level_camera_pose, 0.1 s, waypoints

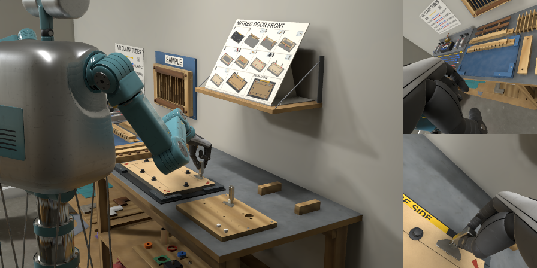R -3 602 1836, 3 100 3, 88 -4 47, 0, tips 14 36 124, 16 58 126, 7 45 62. L -617 341 2057, 0 100 0, -17 0 -99, 21, tips 16 -22 106, 17 -72 108, 7 -44 74. Base. Camera 656, 0 25 97, 100 0 0
R499651709503600503588496547000t500500500i500500500m500500500 L346585764500600500483500401021t500500500i500500500m500500500 B500500500

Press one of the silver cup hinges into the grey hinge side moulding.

R500646709503600502588497547003t500499500i500502500 L346585764500600500484500401021t500501501m500500499
